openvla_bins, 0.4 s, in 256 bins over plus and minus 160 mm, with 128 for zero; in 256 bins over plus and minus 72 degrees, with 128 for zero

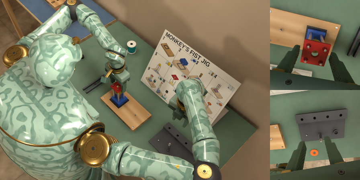R 178 121 1089, -3 57 82, 76 55 -36, 39. L -76 -21 1239, -1 57 82, -68 -61 41, 62. Base. Camera 1158, 1 -56 -83

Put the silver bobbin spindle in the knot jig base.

137 139 138 129 98 83 91 120 100 111 128 139 144 146 128 128 128
